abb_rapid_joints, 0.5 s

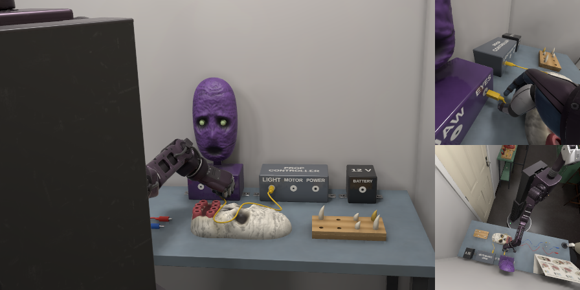R joints 9 11 59 79 -40 -61 102, 257 -614 844, 34 -42 -84, -78 -63 0, 8, tips 13 24 104, 13 54 105, 6 37 59, -8 35 53, -19 34 48. Torso joints 787. Base. Camera -793 289 1390, 73 -62 -28, -66 -75 -5
MoveAbsJ [9.1,10.8,58.9,78.7,-39.9,-60.9,102.1], vmax, fine, tool0;
g_MoveTo 8.2;
Set_thumb [12.5,24.4,104.1];
Set_index [13.1,53.5,104.9];
Set_middle [5.6,37.0,59.1];
Set_ring [-8.2,35.1,53.2];
Set_little [-18.6,33.9,47.9];
Set_torso [786.8];
Set_base [0.0,0.0,0.0];

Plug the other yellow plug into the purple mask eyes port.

MoveAbsJ [9.4,11.2,58.9,77.9,-40.0,-60.7,102.3], vmax, fine, tool0;
g_MoveTo 0.1;
Set_thumb [12.5,30.8,104.1];
Set_index [13.2,47.6,105.0];
Set_middle [4.8,37.0,62.7];
Set_ring [-8.2,34.2,55.8];
Set_little [-17.6,32.9,49.7];
